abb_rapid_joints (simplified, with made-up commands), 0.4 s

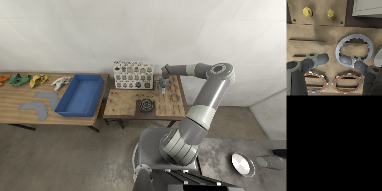R joints 40 68 54 96 -84 64 24, 631 -23 37, 0 0 -100, 100 0 0, 24, tips 0 -25 158, 30 125 157, 0 22 161, -30 125 157. Torso joints 844. Camera 10 158 874, 55 1 -84, 3 -100 0
MoveAbsJ [40.4,67.6,54.1,96.3,-83.9,63.7,23.6], v10, fine, tool0;
g_MoveTo 24.3;
Set_thumb [0.0,-25.1,157.6];
Set_index [30.3,124.5,156.9];
Set_middle [0.0,22.5,160.6];
Set_ring [-30.3,124.6,157.0];
Set_torso [844.3];

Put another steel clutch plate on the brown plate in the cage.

MoveAbsJ [39.6,69.2,52.8,95.5,-84.6,62.4,24.3], v50, fine, tool0;
g_MoveTo 43.2;
Set_thumb [0.0,-34.1,157.6];
Set_middle [0.0,32.5,159.6];
Set_ring [-30.3,125.2,157.0];
